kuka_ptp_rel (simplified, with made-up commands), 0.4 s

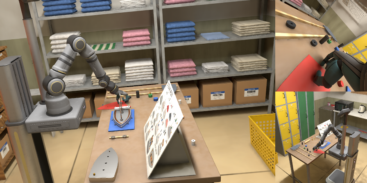R joints -32 33 7 124 51 -21 -34, 413 246 -1, 2 0 -100, 96 28 2, 9, tips 14 24 90, 15 54 91, 5 37 56. Torso joints 576. Base. Camera 539 -1431 728, -1 93 -36, 100 -2 -9

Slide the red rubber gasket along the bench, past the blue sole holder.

PTP_REL {A1 8.91, A2 0.38, A3 8.46, A4 1.68, A5 -21.09, A6 2.17, A7 2.93}
GRIP(6.1)
SET_index({index_x 0.9, index_y -1.7, index_z -0.3})
